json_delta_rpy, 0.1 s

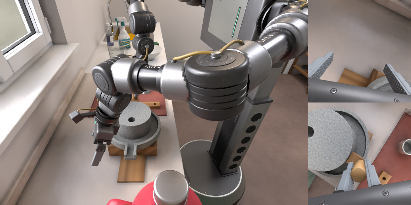R 502 5 188, 26 20 -94, 53 -85 -3, 23. L 667 260 174, 40 0 -92, 0 -100 0, 110. Base. Camera 574 677 659, -19 -76 -62, -97 23 0

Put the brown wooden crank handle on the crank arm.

{"right": {"grip": 0.42}}
